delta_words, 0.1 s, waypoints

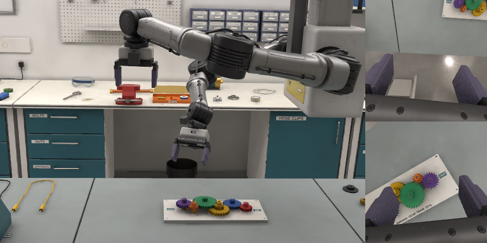R 36 565 1462, -21 72 -66, -95 0 31, 94. L -129 279 1334, 0 100 0, 100 0 -7, 94. Camera 746, 1 29 96, 100 -2 0

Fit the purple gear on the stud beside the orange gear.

done
